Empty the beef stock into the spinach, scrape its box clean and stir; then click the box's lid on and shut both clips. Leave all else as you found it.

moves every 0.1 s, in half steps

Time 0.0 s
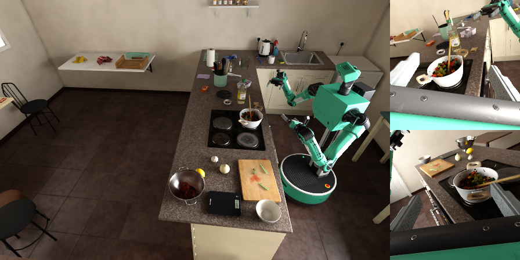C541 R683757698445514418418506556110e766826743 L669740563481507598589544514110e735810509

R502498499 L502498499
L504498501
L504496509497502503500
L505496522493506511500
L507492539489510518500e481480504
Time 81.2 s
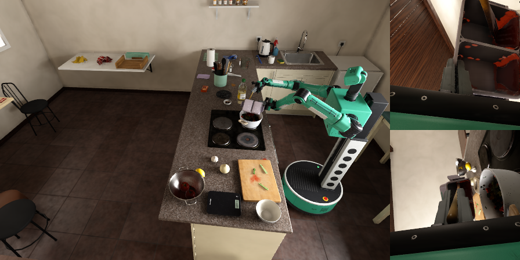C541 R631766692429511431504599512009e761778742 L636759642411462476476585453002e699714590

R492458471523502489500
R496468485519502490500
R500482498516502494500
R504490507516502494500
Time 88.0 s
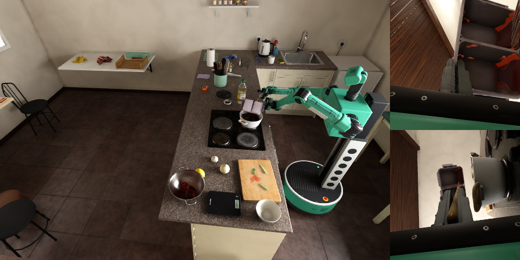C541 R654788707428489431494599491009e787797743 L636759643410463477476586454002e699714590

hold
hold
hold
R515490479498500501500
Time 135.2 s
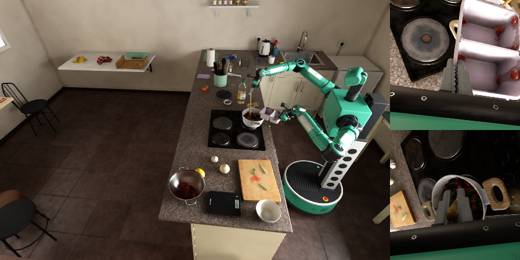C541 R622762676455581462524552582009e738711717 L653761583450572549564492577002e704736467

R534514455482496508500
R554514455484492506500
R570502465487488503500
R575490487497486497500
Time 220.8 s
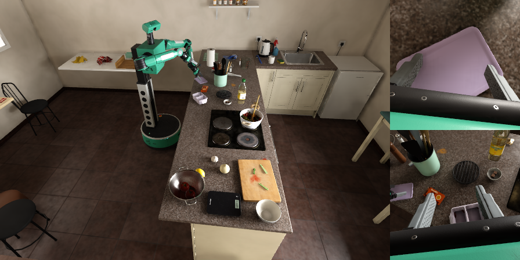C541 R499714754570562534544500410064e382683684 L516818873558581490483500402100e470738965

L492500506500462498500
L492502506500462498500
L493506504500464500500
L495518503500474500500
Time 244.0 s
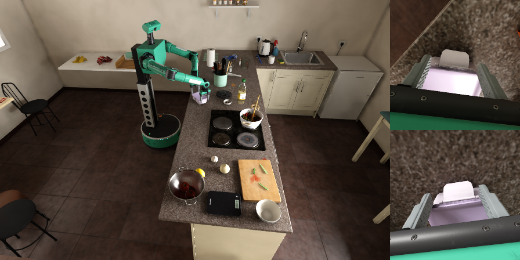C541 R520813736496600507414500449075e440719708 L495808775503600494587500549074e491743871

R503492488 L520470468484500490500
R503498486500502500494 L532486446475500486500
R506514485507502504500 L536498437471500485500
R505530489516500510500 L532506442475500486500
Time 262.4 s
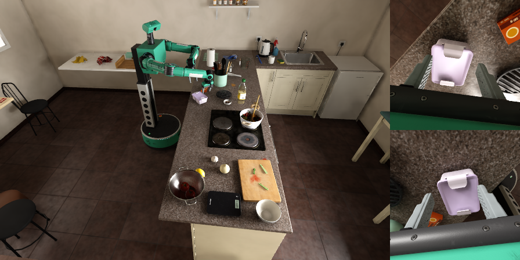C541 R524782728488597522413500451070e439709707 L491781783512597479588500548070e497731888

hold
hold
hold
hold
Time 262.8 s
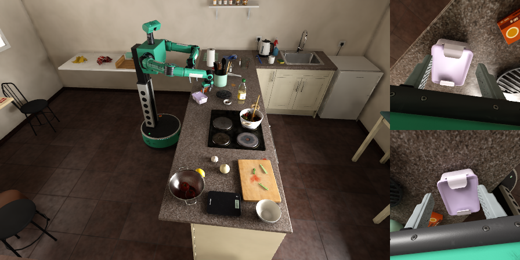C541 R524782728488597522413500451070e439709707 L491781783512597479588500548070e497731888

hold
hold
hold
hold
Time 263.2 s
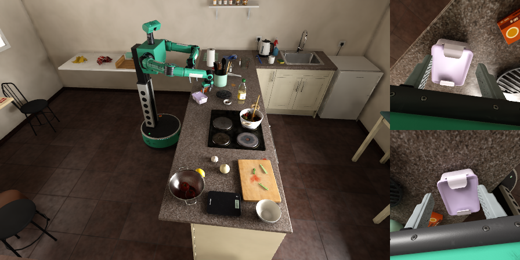C541 R524782728488597522413500451070e439709707 L491781783512597479588500548070e497731888

hold
hold
hold
hold
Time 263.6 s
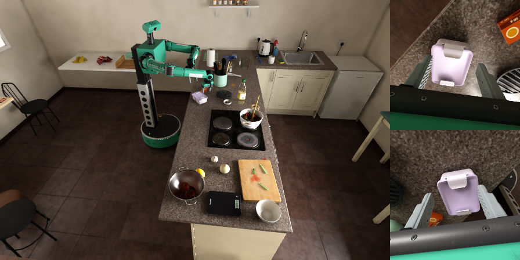C541 R524782728488597522413500451070e439709707 L491781783512597479588500548070e497731888

hold
hold
hold
hold
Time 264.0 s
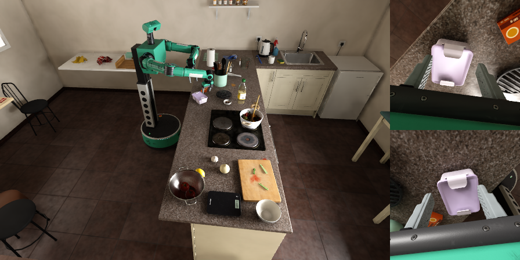C541 R524782728488597522413500451070e439709707 L491781783512597479588500548070e497731888

hold
hold
hold
hold
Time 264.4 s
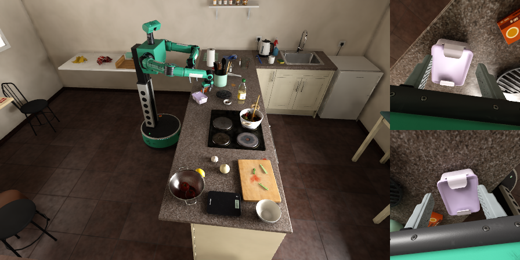C541 R524782728488597522413500451070e439709707 L491781783512597479588500548070e497731888

hold
hold
hold
hold
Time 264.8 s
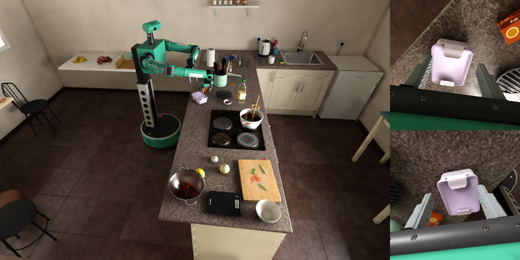C541 R524782728488597522413500451070e439709707 L491781783512597479588500548070e497731888

hold
hold
hold
hold
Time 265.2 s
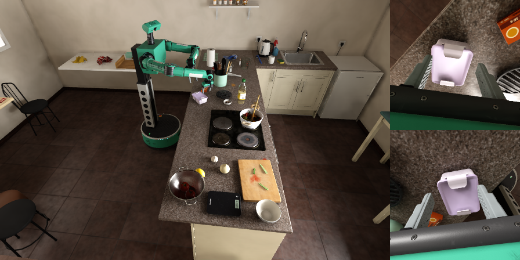C541 R524782728488597522413500451070e439709707 L491781783512597479588500548070e497731888

hold
hold
hold
hold
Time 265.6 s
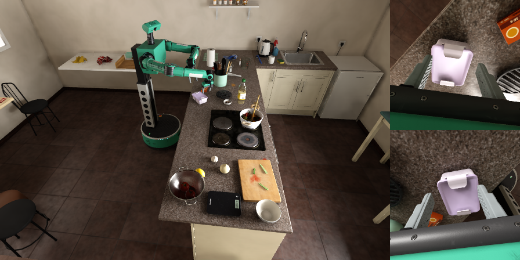C541 R524782728488597522413500451070e439709707 L491781783512597479588500548070e497731888

hold
hold
hold
hold
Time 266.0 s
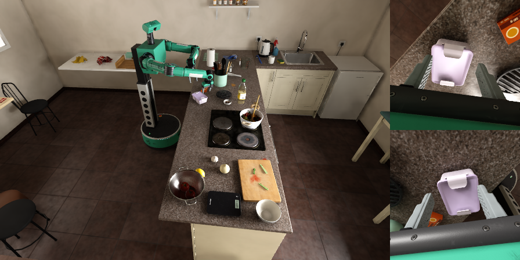C541 R524782728488597522413500451070e439709707 L491781783512597479588500548070e497731888

hold
hold
hold
hold
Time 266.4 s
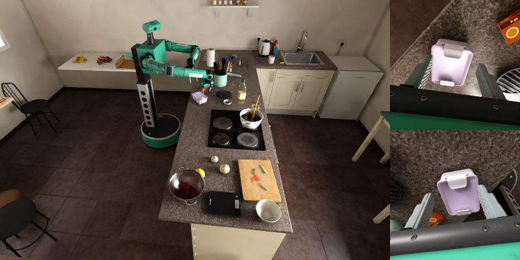C541 R524782728488597522413500451070e439709707 L491781783512597479588500548070e497731888

hold
hold
hold
hold
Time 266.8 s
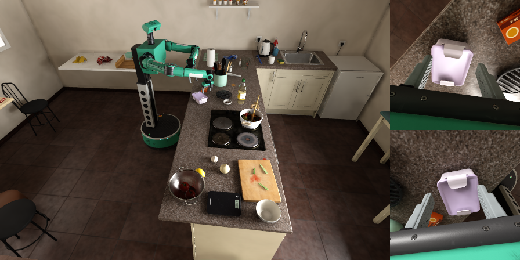C541 R524782728488597522413500451070e439709707 L491781783512597479588500548070e497731888

hold
hold
hold
hold
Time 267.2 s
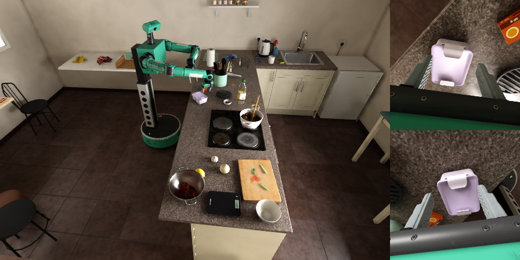C541 R524782728488597522413500451070e439709707 L491781783512597479588500548070e497731888

hold
hold
hold
hold
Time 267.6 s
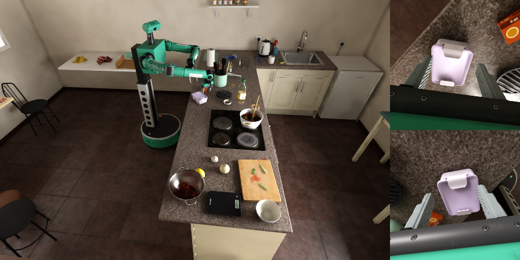C541 R524782728488597522413500451070e439709707 L491781783512597479588500548070e497731888

hold
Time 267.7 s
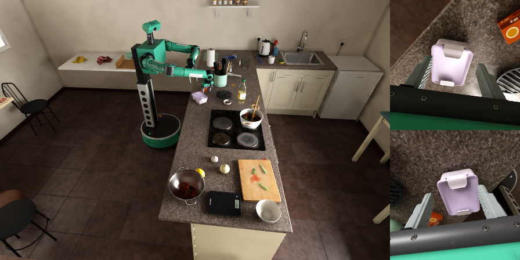C541 R524782728488597522413500451070e439709707 L491781783512597479588500548070e497731888

hold
hold
hold
hold
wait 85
done
